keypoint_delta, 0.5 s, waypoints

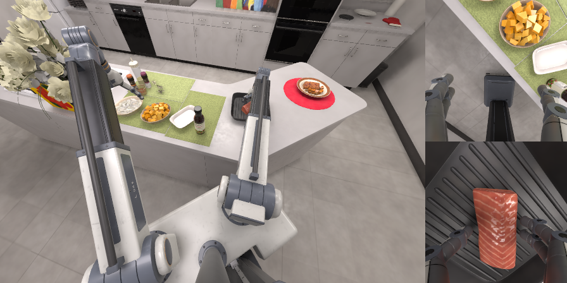R 261 698 729, -5 100 3, -64 -5 77, 74, tips 0 -46 145, 12 45 146, -12 45 146. L -396 442 488, 0 100 0, 88 0 48, 126, tips 0 75 145, 12 -74 147, -12 -74 147. Camera 1640, 0 84 54, 100 0 0

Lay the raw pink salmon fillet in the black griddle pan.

R501476499502501496496500503t500498500i500500500m500500500 L500500500501500501501500501
